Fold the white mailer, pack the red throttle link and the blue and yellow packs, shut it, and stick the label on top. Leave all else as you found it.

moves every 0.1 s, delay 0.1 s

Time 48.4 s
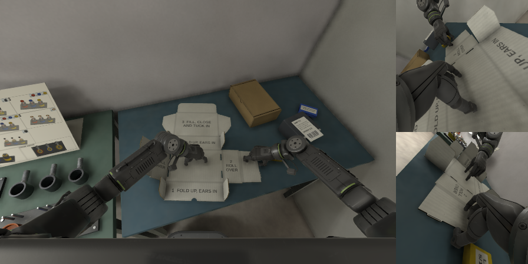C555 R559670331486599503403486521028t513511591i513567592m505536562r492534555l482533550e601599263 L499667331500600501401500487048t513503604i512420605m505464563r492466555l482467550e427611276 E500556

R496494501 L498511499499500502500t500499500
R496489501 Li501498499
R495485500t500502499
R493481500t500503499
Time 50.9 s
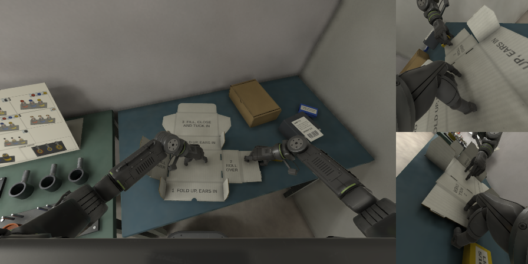C555 R560670331486599503403486521028t512511591i513567592m505536562r492534555l482533550e601599262 L498667331500600500401500487048t513502604i512419605m505464563r492466555l482467550e428611276 E500556

R487497501 Lt500498500
R489493501
R491487500 Lt499497501
R493481500
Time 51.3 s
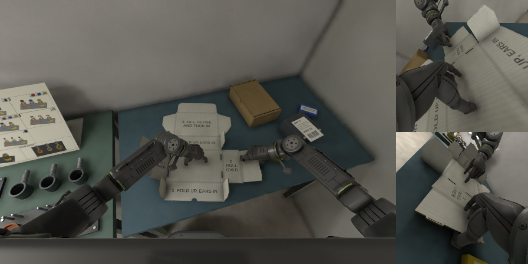C555 R556668331486599503403486521028t512511591i513567592m505536562r492534555l482533550e601600262 L499667331500600500401500487048t513502604i513419604m505464563r492466555l482467550e428611276 E500556

R494477500t501500500
R492474501t501501500 Lt498496501
R490471501t501503499i501497499
R486469501t501507499i501494498m500500498r500500498l500500498 Lt498495500
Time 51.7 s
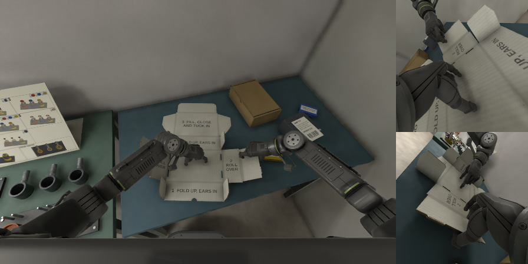C555 R553660331486599503403486521028t513511591i513567592m505536562r492534555l482533550e603597262 L498667331500600500401500486048t513502604i513419605m505464563r492466555l482467550e427611276 E500556

R481467501t501511498i502490497m500500497l501500498
R476467501t501512498i502489497r500500497l501500498
R471468501t500497501i499504502m500500502r500500502l500500502
R466471501t499493501i499503503l500500502 Lt499494501i500500501
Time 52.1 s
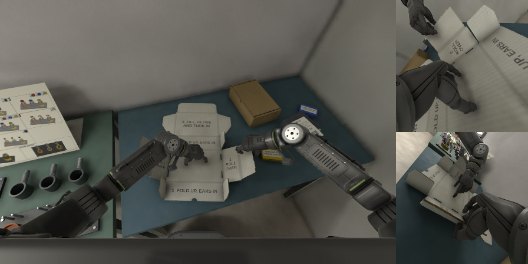C555 R546648331486599503403486521012t514521589i515556588m505536560r492533553l482533548e606594262 L498667331500600500401500486048t513502604i513419604m505464563r492466555l482467550e427611276 E500556

R460474501t500495501i499505502r500500502
R456479501t500498500i500500501e487504518
R451487502t501505499i501495499m500500499 Lt499493501
R450494502t501512497i502489496m500500498r500500498l500500498 L499511499
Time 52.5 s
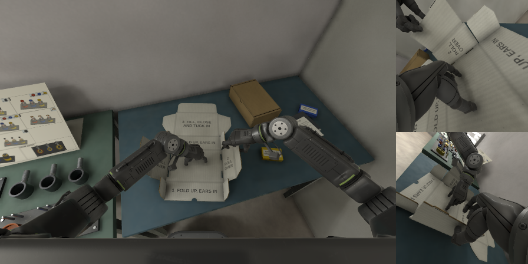C555 R532639332487599503403486521022t513514591i514561592m505536562r492533555l482533550e603595267 L499667331500600500401500486047t513501604i512419605m505464563r492466555l482467550e428611276 E500556

R457499501t502518494i503484492m500500497
R469500500t501512497i501491496m500500497r500500497l501500498 Lt499493501
R482500500t500503500i499500501m500500497l501501498 Lt499492501i500500499
R490501500t500498502i499501503m500500497r500500498
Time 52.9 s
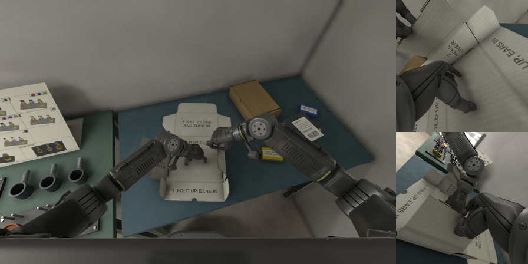C555 R517638332486599503403486521001t514529587i516547586m505536559r492533553l482533548e596599273 L499667331500600500401500486047t513501604i512419605m505464563r492466555l482467550e428611276 E500556

R491502500i499501503r500500498l500500498 Li501501499
R490503501t501499501i500500502r500501499l500500499
R488504501t501502500i500499501m500500501
R490504501t500496502i499506502m500500504r500500503l500500503
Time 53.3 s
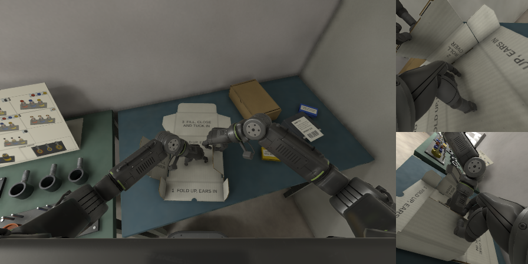C555 R513639332486599503403486521003t515527589i516549590m505536556r492534551l482533546e593600274 L498667331499600500401499486048t513502604i513419603m505464563r492466555l482467550e428611276 E500556

R510497500m500500505 Lt499491500i500501501
R533489500m500500504r500499503
R550486500t499494501i499505500m500500503r500500502l500500501 Li500502502
R554489500l500500501 Lt499491501
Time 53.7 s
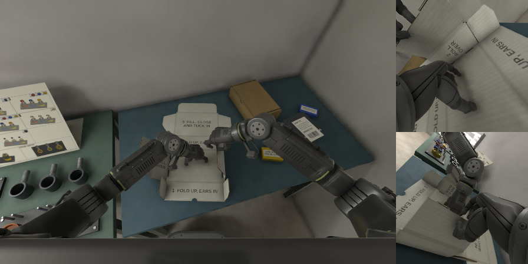C555 R519637332486599503403486521010t514523591i515555591m505536561r492533554l482533549e595599273 L499667331499600500401499486048t513501604i513418604m505464563r492466555l482467550e428611276 E500556

R546494501t499493501i499505500l500500501
R535497501t500498500 Li501503501
R523499501t500497499i500505500
R515499498501500499500t500501499i500502500 L499509499
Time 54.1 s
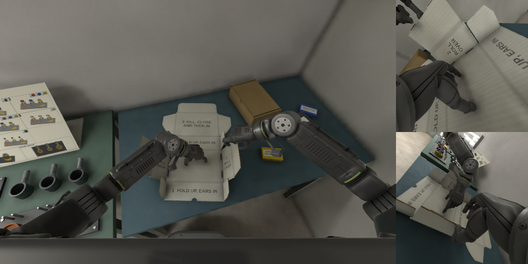C555 R534634331486599503403485521019t514516591i514560591m505536563r492534555l482533550e605593268 L498667331500600500401500486047t513501604i512419605m505464563r492466555l482467550e427611276 E500556

R503497484506500497500 L499501499
R493495466512501496500i500499500 L500491500t499494502i501500501
R486500452516502495500 L504480502499499501500t499500501i501494499
R483508444518502495500 L509472505498498500500t500504501i500498500
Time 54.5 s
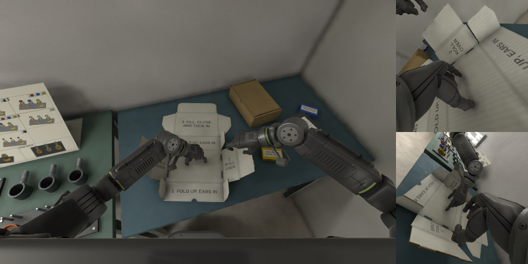C555 R535633323490599512403488521019t514517591i514562591m505536563r492534555l482533550e609590261 L498665330499600499401499486043t512496605i513418606m505464563r492466555l482467550e427610274 E500556

R481517443518501495500 L519478511496496500500t501507500i500499500
R482524446518501495500 L527489518494495499500t501507499i499500500
R485534456518501495500 L526498517494496499500t501507498i500498499
R489540467517501496500 L519502513496497500500
